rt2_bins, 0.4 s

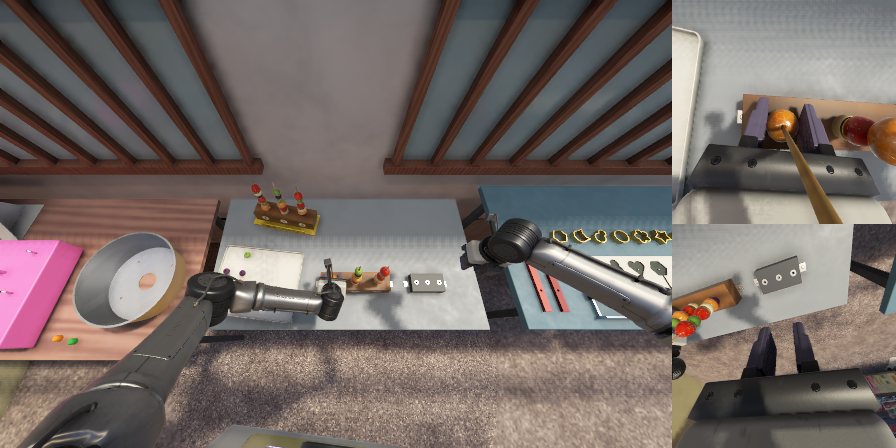R 436 -355 318, 0 0 -100, 0 -100 0, 24. L 405 35 84, 63 1 -78, 1 -100 0, 37. Base. Head 6 64. Camera 221 6 940, 43 4 -90, 10 -99 0

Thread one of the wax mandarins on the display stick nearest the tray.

0 128 128 128 128 128 128 189 128 128 128 127 128 128 123 128 128 128 128 128
